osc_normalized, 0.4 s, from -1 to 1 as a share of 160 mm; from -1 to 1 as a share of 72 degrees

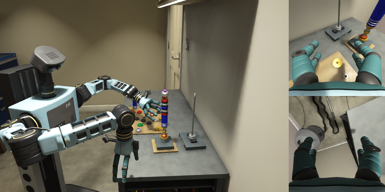R 529 -173 108, 0 0 -100, 0 100 0, 112, tips 19 -66 131, 19 66 131, -19 66 131, -19 -66 131. L 534 305 115, 86 -25 -44, -28 -96 0, 85, tips 19 50 131, 19 -51 131, -19 -51 131, -19 51 132. Base. Camera 810 -774 658, -30 88 -36, 95 31 -2

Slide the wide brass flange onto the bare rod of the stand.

[0.000, 0.000, 0.000, 0.000, 0.000, 0.000, -1.00, 0.000, 0.000, 0.000, 0.000, 0.000, 0.000, 0.000, 0.000, 0.000, 0.000, 0.000, 0.000, 0.015, -0.015, -0.254, -0.001, -0.001, -0.008, 0.04, 0.000, -0.063, 0.000, 0.000, 0.074, 0.000, 0.000, 0.074, 0.000, 0.000, -0.074, 0.000, 0.000, 0.000, 0.000]
